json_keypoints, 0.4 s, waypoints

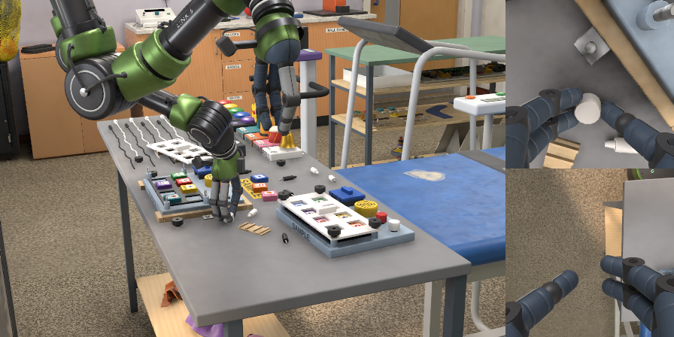R 378 -548 1151, 0 0 -100, -4 100 0, 20, tips 0 -19 145, 12 18 147, -12 18 147. L 435 -43 818, -3 -3 -100, 70 71 -4, 16, tips 0 17 145, 12 -15 146, -12 -17 146. Base. Camera 48 -1457 1387, 29 91 -30, 95 -31 -3
{"right": {"points": [377.7, -547.7, 1271.0, 378.9, -567.6, 1151.0, 377.4, -527.6, 1151.0], "thumb": [0.0, -19.0, 145.0], "index": [11.5, 18.1, 146.5], "middle": [-11.5, 18.0, 146.6]}, "left": {"points": [437.8, -39.7, 938.2, 447.1, -30.1, 817.6, 422.1, -55.5, 818.9], "thumb": [0.0, 17.2, 145.0], "index": [11.5, -14.8, 146.3], "middle": [-11.5, -16.5, 146.1]}, "base": [0.0, 0.0, 0.000]}

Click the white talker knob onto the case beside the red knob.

{"right": {"points": [377.6, -547.8, 1271.0, 378.8, -567.9, 1151.0, 377.4, -527.6, 1151.0], "thumb": [0.0, -18.8, 145.2], "index": [11.5, 18.1, 146.4], "middle": [-11.5, 17.7, 146.7]}, "left": {"points": [438.1, -37.5, 962.5, 442.2, -33.1, 842.2, 427.3, -47.7, 843.0], "thumb": [0.0, 12.3, 142.9], "index": [11.5, -10.1, 144.7], "middle": [-11.5, -11.7, 145.2]}, "base": [0.0, -0.1, 0.000]}
